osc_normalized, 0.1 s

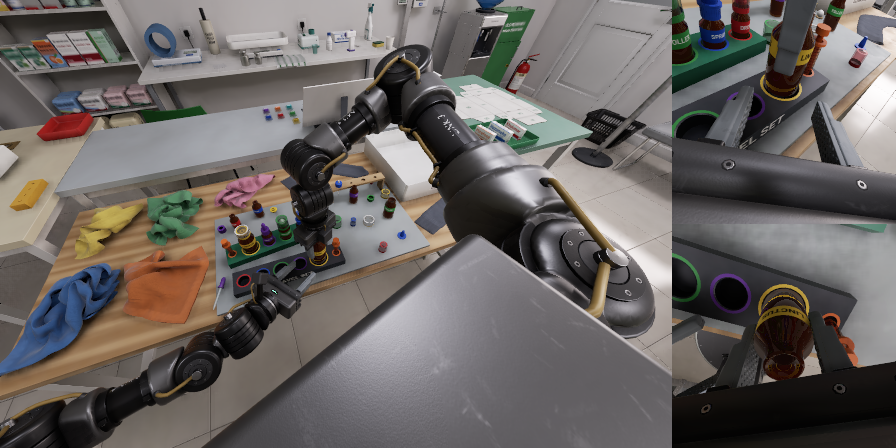R 430 -210 88, 1 0 -100, 24 -97 0, 46. L 398 -136 76, 37 -87 -31, -92 -39 0, 57. Base. Head -36 51. Camera 112 -45 636, 51 -37 -78, -59 -81 0

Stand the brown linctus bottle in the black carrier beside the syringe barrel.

[-0.001, 0.001, -0.014, 0.000, 0.000, 0.000, 0.28, 0.000, 0.000, 0.000, 0.000, 0.000, 0.000, -0.03, 0.000, 0.000, 0.000, 0.000, 0.000]
